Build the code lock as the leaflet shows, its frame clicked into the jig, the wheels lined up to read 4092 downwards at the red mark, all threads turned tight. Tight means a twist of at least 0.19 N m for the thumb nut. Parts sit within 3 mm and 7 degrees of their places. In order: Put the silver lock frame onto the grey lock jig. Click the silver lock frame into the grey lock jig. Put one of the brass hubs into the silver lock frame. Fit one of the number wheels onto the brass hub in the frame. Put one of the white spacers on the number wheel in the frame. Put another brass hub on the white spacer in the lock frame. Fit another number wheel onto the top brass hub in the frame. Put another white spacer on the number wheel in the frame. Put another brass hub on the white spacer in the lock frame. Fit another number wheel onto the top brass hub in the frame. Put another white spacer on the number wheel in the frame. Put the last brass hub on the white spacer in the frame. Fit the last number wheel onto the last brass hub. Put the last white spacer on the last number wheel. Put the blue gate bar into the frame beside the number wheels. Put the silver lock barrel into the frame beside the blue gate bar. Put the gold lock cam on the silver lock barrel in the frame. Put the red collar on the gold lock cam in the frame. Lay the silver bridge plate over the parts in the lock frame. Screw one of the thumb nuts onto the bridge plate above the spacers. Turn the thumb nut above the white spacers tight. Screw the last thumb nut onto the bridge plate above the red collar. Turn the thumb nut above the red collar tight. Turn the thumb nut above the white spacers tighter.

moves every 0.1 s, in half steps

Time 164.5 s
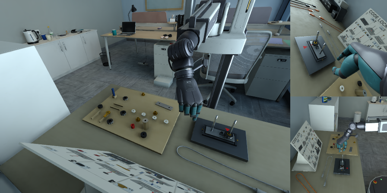C536 R536591340510600502508501400011t515526622i515569623m506536587r491531578l482532570e540536387

R387540545
R403538540500502502500
R438536525
R473532510
R492522503
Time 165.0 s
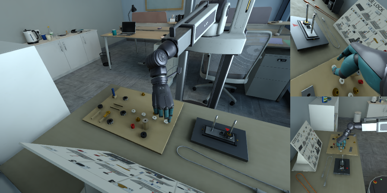C536 R518600347509600501507501400011t515526622i515569623m506536587r491531578l482532570e523544393

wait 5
R500500498
hold
hold
hold
R494514502
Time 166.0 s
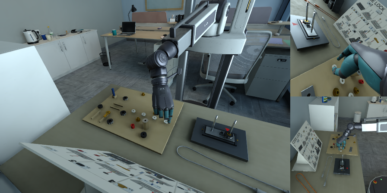C536 R518601347509600501507501400011t515526622i515569623m506536587r491531578l482532570e523545393

R488526505t500501500i500496500
R490530503t500505500i501493499
R496530500
R498518500t500505500
Rt500505500i500501500
